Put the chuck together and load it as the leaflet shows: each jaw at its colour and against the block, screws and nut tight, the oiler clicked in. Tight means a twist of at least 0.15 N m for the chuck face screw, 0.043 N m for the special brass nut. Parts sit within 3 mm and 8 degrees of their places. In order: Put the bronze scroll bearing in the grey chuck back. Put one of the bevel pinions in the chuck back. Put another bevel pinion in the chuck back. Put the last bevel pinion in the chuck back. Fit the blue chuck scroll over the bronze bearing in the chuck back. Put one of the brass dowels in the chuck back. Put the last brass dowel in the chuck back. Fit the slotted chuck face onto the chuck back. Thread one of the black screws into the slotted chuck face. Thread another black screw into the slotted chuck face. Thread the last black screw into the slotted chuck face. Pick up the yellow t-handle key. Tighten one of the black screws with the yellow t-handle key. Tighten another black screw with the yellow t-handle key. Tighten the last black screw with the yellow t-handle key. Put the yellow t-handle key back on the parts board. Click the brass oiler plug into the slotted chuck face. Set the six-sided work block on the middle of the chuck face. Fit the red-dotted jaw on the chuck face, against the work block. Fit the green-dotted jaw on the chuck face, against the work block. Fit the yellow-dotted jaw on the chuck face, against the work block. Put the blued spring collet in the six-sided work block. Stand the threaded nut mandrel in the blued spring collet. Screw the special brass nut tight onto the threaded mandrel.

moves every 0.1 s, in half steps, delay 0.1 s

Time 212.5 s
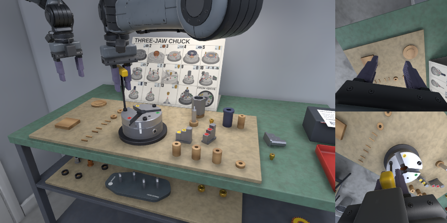C526 R461554409500600498589501546022e515496338 L405556451500600500569500573062e344460418

R553474500500512500500
R581488501500518500500
R597496500500522500500
R603498502500524500500
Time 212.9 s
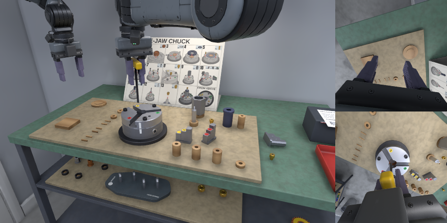C526 R478549409499600499594501535022e521496331 L405556451500600500569500573062e344460418

R603500502499522498500e520496467
R603500502499522498500e516496473
R603500502500524500500e505496473
R604500500500524500500
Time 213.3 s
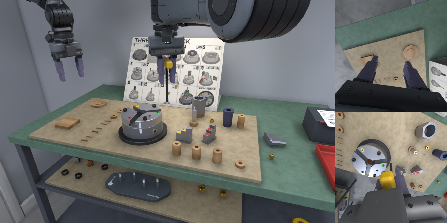C526 R498549410499600498598501520022e523496326 L405556451500600500569500573062e344460418

R604500500499522498500
R604502502499522498500
R603502502499524498500
R602502500500524500500
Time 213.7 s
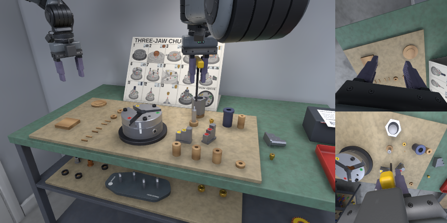C526 R524549410499600498600501500022e520495322 L405556451500600500569500573062e344460418

R604500502502524499500
R603504502501524497500
R598520502499524498500
R588536503500526500500
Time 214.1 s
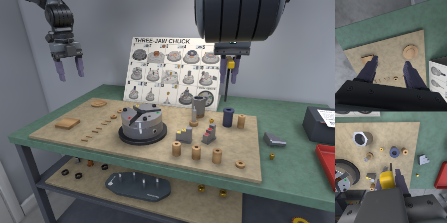C526 R546551410499600499598501482022e517496327 L405556451500600500569500573062e344460418

R561550504500522500500
R535554505499518498500
R514534504
R503510501
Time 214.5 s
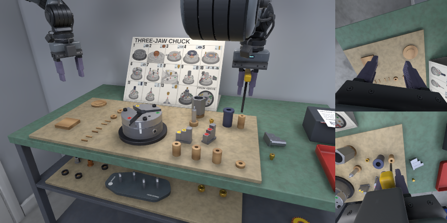C526 R556560410498600498595501469022e515496333 L405556451500600500569500573062e344460418

hold
hold
R501506502
R501512504499500498500
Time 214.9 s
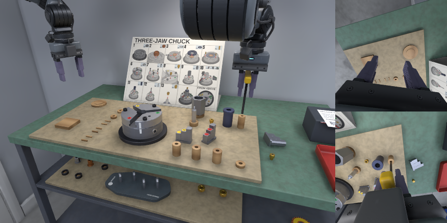C526 R556561411499600499595501469022e515496333 L405556451500600500569500573062e344460418

R501510504
R503506501
R500506500
R500506500
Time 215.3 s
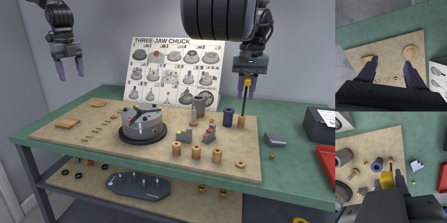C526 R556563411500600499595500469022e515496334 L405556451500600500569500573062e344460418

R500504500
hold
hold
R500510500
R500520500
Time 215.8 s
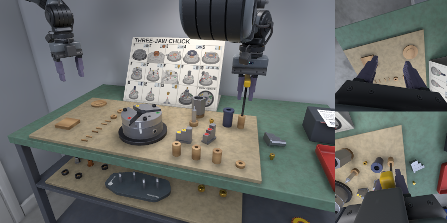C526 R556564411500600499595500469022e514496334 L405556451500600500569500573062e344460418

R499524498
R500522500
R500514500
hold
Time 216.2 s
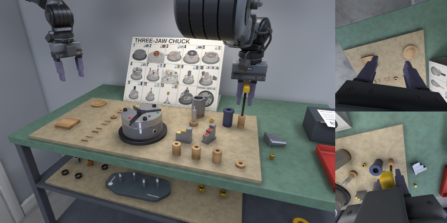C526 R556569411499600499595500469022e513496336 L405556451500600500569500573062e344460418

hold
hold
R500510500
R500522500
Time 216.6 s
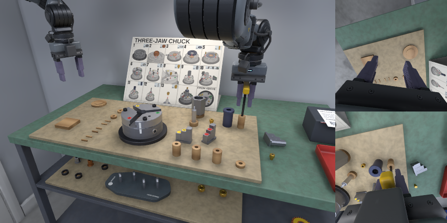C526 R556570411500600498595500469022e513496336 L405556451500600500569500573062e344460418

R500522500
R499518498
hold
R500504500500500500514
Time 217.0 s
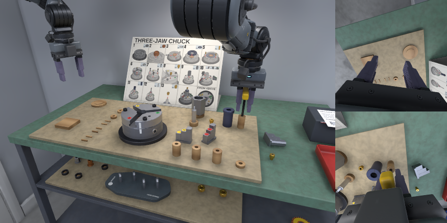C526 R556574411500600499595500469022e512496337 L405556451500600500569500573062e344460418

R500500500
hold
hold
hold
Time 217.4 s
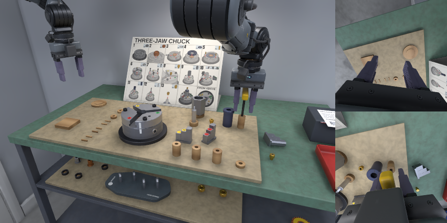C526 R556574411500600499595500469036e512496337 L405556451500600500569500573062e344460418

hold
hold
hold
R500478500
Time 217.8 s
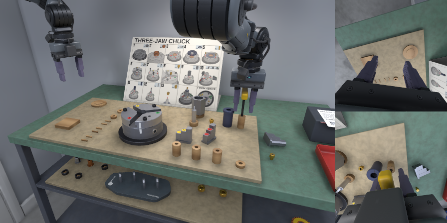C526 R556574411500600499595500469036e512496337 L405556451500600500569500573062e344460418

R500456500
R502448499
R500450500
R500448500
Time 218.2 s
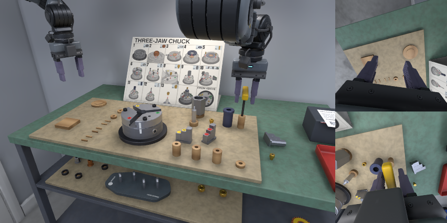C526 R556564411500600499595500469036e514496334 L405556451500600500569500573062e344460418

R500448500
R502452493
R504456488
R504474492
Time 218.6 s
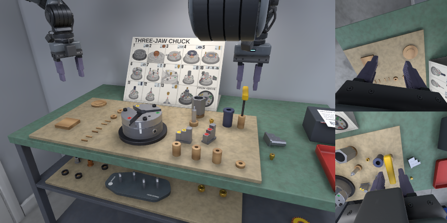C526 R556553409500600499595500469036e518496330 L405556451500600500569500573062e344460418

R502492499e491500499
Re484500502
hold
Re486500503
